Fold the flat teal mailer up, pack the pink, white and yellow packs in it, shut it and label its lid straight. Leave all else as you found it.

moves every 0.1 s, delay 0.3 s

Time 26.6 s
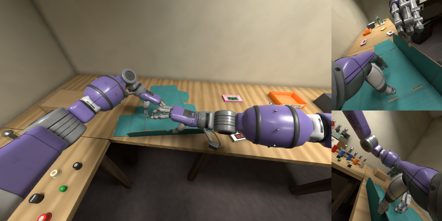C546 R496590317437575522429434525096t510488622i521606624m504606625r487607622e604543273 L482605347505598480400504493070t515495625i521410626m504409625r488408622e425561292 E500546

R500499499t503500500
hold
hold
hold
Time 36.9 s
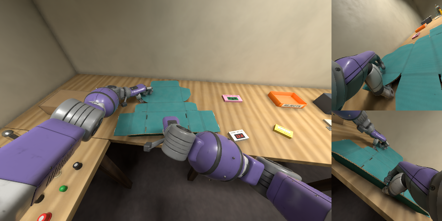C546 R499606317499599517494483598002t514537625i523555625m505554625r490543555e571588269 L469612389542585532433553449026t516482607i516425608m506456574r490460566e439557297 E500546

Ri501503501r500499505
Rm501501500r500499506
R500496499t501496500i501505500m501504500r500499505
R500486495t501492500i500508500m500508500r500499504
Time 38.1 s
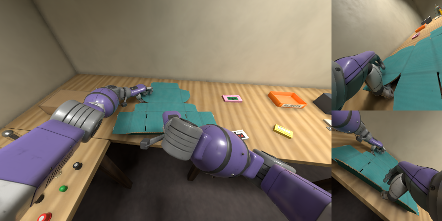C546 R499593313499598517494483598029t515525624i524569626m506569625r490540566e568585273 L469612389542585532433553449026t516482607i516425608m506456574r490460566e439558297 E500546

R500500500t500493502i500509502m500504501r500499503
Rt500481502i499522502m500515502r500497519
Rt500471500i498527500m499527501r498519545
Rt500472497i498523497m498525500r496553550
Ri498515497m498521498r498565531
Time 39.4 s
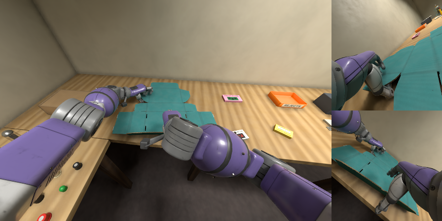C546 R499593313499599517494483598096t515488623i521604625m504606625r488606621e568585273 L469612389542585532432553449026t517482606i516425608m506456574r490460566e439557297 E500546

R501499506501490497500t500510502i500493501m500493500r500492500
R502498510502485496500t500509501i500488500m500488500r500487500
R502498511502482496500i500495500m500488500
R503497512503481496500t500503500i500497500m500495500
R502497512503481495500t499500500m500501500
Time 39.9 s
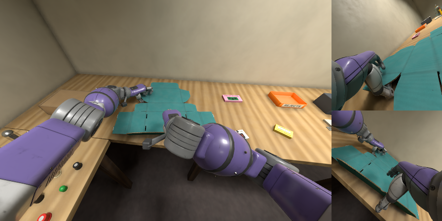C546 R500593314500598518488482598094t515493624i521601626m504604625r488603621e570584274 L469612389543585532432553449026t517482606i516425608m506456574r490460566e439557297 E500546

R502498511503481495500t500509501i500493500m500499500e520483502 Lt499500501
R502498511502481496500t500501500i500499500e520482502 Le501498500
R503498511502481496500t501506500i500499500
R503498511502481495500t501517500i500492501m500494500
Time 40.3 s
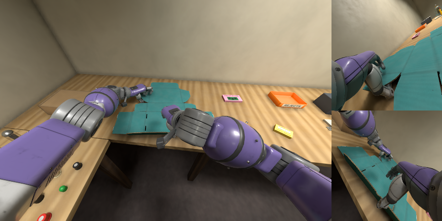C546 R500592319501598522462481590080t515499625i521593626m504594625r488593621e578579274 L469612389542585532432553449026t517482606i516425608m506456574r490460566e439557297 E500546

R504499510503481495500t500501500i501500500m500499500 Lt500500499
R504501508503481496500t500493499i500503499m500501500
R506503506502482496500
R506504505502482495500 Lt500501500
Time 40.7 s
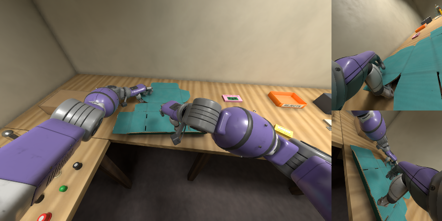C546 R501591324502597525438482576066t515508625i521588626m504591625r488593621e585572275 L469612389542585532432553449026t516482607i516425608m506456574r490460566e439557297 E500546

R507504505502481495500i500501500 Lt501501500
R506504504502481496500
R506503505503481496500
R506504505503481495500 Lt501500500
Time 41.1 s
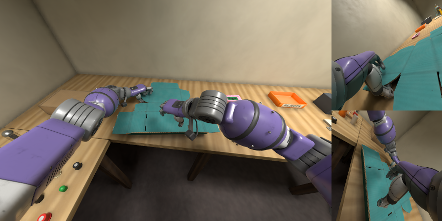C546 R503592327501596529419484556074t515502624i521591625m504592625r488593621e591567275 L469612389542585532432553449026t516482606i516425608m506456574r490460566e439557297 E500546

R507504505503481495500
R507504504502481495500 Lt502500500
R507505505502481495500
R506509505502482495500
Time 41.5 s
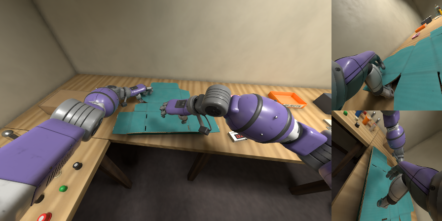C546 R506594329499595533406488531075t515502624i521592625m504592625r488593621e595562274 L469612389542585532432553449027t517482606i516425608m506456574r490460566e439557297 E500546

R504524504502487497500
R502539501501492498500e497510496
R501542500 Lt500499500e500500500
R501532500
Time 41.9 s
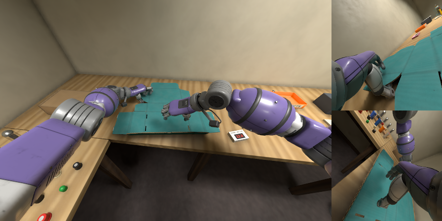C546 R509597331496594535400495502075t515502624i521592625m504592625r488593621e596559275 L469612389542585532432553449027t518482606i516425608m506456574r490460566e439557297 E500546

R500522500
R500514500 Lt499499499
R500511500t500501500
R501513500 Lt499500499
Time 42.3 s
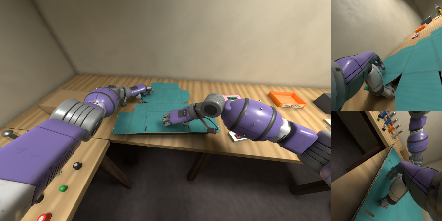C546 R509611331496593535400496498075t515502624i521592625m504592625r488593621e595563274 L469612389542585532432553449026t519482606i516425608m506456574r490460566e439557297 E500546

hold
Rt502503501i501501500
R502512501499499500500
Ri502501500 Lt501500500
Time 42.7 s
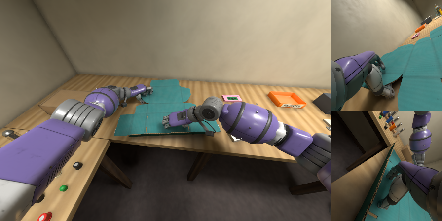C546 R509613332496593536400497498077t514500624i520591625m504592625r488593621e594565274 L470612389543585532432553449026t518481606i516425608m506456574r490460566e439557297 E500546

Rt503504501
Rt503504501i503501501
Rt504504501
hold
Rt504505501
Ri503501500 Le499501499
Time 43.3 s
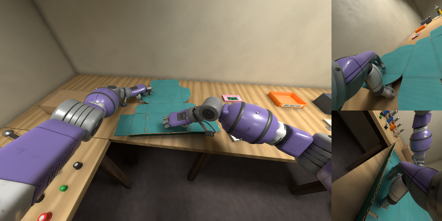C546 R509613332497593537400497498076t514500624i520592625m504592625r488593621e594565274 L469612389543584532433553449026t518482606i516425608m506456574r490460566e439557297 E500546

R501512500 B501500500
Rt502505501i501500500m500499500
Rt501509501i500498500m500498500 L499501502t500500499e503494501
R502513500t501513501i500496501m500497500 Le506490504
R502512500 L500500501e506490503 B501500500
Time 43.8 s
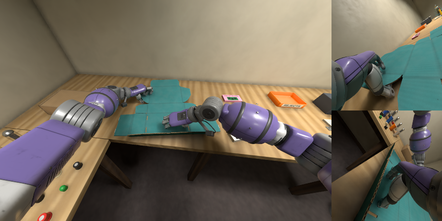C546 R509613332497593537400497498076t515501624i521592626m504592625r488593621e594565274 L470612389543584532433554449026t518482606i516425608m506456574r490460566e439558297 E500546

R501512500t502512501 L500500501e504492502
Rt502510500i501496500 Le502493501
R501512500t502511500i501496500 L500501501 B501500500
Ri501496500
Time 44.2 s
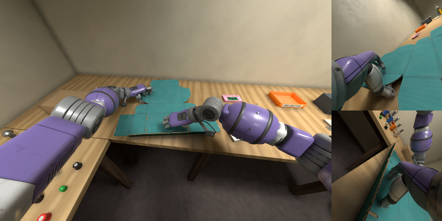C546 R509613331497593537400497498074t513502625i519592626m504589625r488593621e594564274 L469612389543584532433554449026t518482606i516425608m506456574r490460566e440555298 E500546

Rt503507501m500501500
Rt503504501i502497500
Rt504501501m500502500
Rt504500500i501498500
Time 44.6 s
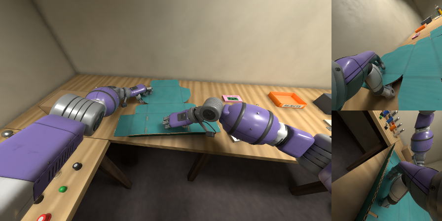C546 R509613331496593537400497498071t512504624i519592626m504589625r488593621e594565274 L469612388543584532433554449026t518482606i516425608m506456574r490460566e441554299 E500546

Rt504499500i501499500
hold
Rt504498501
Ri502500501
Rm500501500
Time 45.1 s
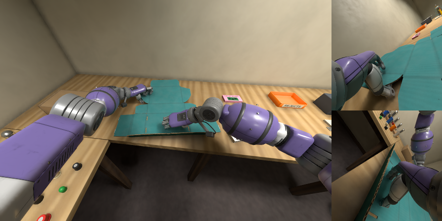C546 R509613331496593537400497498070t511505624i519591625m504591625r488593621e594565274 L469612388543584532433554449026t518482606i516425608m506456574r490460566e441554299 E500546

Rt504498500 L500501501
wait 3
R500501501500500500500
hold
Ri501500500 L500501501
L499502501
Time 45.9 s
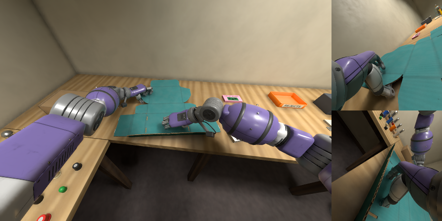C546 R509613331496593537400496498071t511505624i520591626m504592625r488593621e594565274 L469612388543584532433553449026t518482606i516425608m506456574r490460566e441553299 E500546

Le488521490
L499501500e486525488
L500501497e486524487
L501500496t500501500
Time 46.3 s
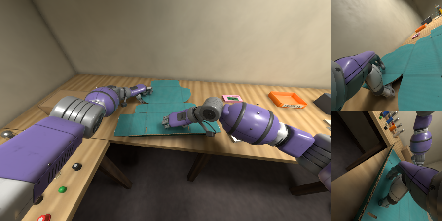C546 R508612331496593537400496497072t512504624i521591626m504592625r488593621e594565273 L469612389542585532433553449026t518482606i516425608m506456574r490460566e440555298 E500546

L501500496
hold
L501500499
hold
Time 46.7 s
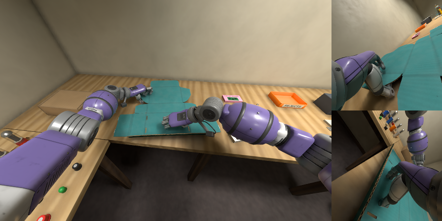C546 R508612331496593537400496497072t512504624i521591626m504592625r488593621e594565273 L469612388542585532432553449026t518482606i516425608m506456574r490460566e434564293 E500546

hold
hold
R501503499 L500500499
R501503497 L500500497t501500500 B503500500
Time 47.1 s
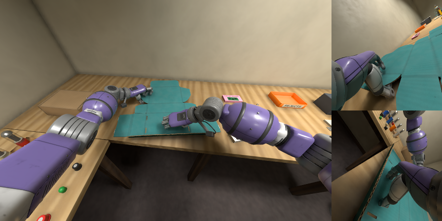C546 R508612331496593537400496497072t512504624i521591626m504592625r488593621e594565273 L470612387543585532432553449027t518482606i516425608m506456574r490460566e433566292 E500546

R501503493 L500500494 B507500500
R501503490 L500501491 B510500500
R501503488 L500501489 B512500500
R501503486 L500500486 B514500500
R501503486 L500500486 B514500500
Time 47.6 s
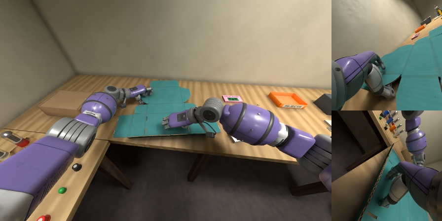C546 R508612329496593537400496497072t512504624i521591626m504592625r488593621e595565273 L470612386542585532432553449027t518482606i516425608m506456574r490460566e430571289 E500546

R501503486 L501501487 B513500500
R501503488 L501500489t501499499 B511500500
R501503491 L500500491 B509500500
R501503494 L500500494 B506500500
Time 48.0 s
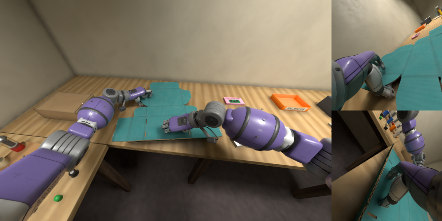C546 R508612324496593537400496497072t513504624i521591626m504592625r488593621e597565270 L469612381542585532432553449027t518482607i516425608m506456574r490460566e425575283 E500546

hold
Lt499499500
hold
hold
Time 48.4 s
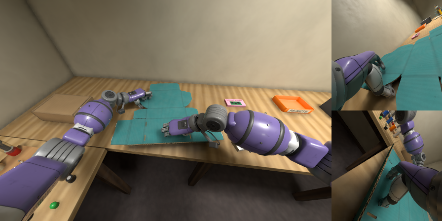C546 R508612320496593537400497497072t513504624i521591626m504592625r488593621e598565268 L470612377542585532432553449026t519482606i516425608m506456574r490460566e422578279 E500546

hold
R500504500500500500500 L502498498505499504500t499500500
R500507500 L504495496511498507500
R501508500 L505491493515499509500
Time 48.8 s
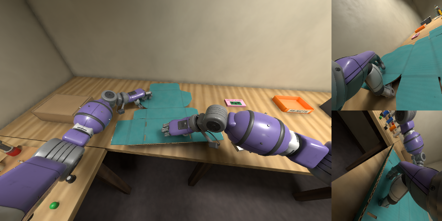C546 R508612320496593537400497497072t513504624i520591626m504592625r488593621e598565269 L469612377543585532432553449026t518481606i516425608m506456574r490460566e422578279 E500546

L506489491516501509500t500500499
L506487489515506507500
L507487486514512504500
L505486484513515503500t502500499
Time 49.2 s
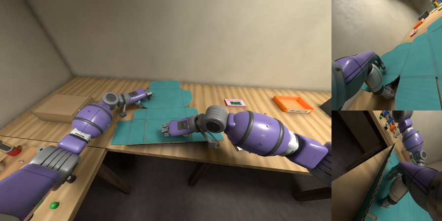C546 R508613321496592538400496497073t512503624i520590626m504592625r488593621e598566269 L470609375534582546428554456026t516482607i516425608m506456574r490460566e419581275 E500546

L505486483512516502500t503500499
L504487482511516502500t504500499
L504488482510517503500
L503489482510517504500t504500499
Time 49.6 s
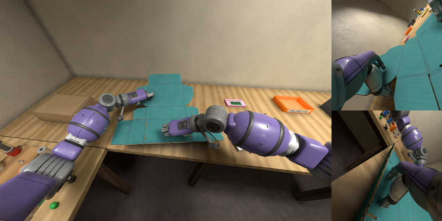C546 R508613320496593538400496497073t512503624i520590626m504592625r488593621e598566268 L472604370537574556419556480026t515482606i516425608m506456574r490460566e416583270 E500546

L503490481510518504500
L502492480510517505500t503499499
L501494481510516505500
L501495480511516506500
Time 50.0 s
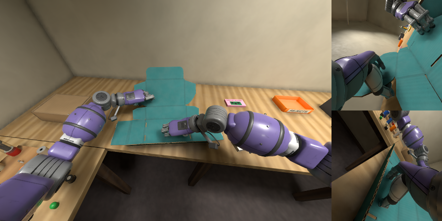C546 R508613320495593538400496497073t512503624i520590626m504592625r488593621e598566269 L474599363547567557416553508026t517482606i516425608m506456574r490460566e415583270 E500546

L501496480511516506500
L500498481511515505500
L499499481512515505500
L500499482511514504500t502501500
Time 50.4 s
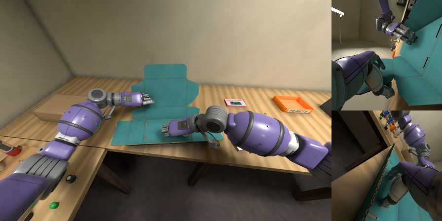C546 R508613320495593538400496497073t512503624i520590626m504592625r488593621e598566269 L475596355555562555417543535026t518481606i516425608m506456574r490460566e413582270 E500546

L500499485509512504500e493496500
R501507501 L501499496501504501500
L501500507494495499500
L502500515489489498500
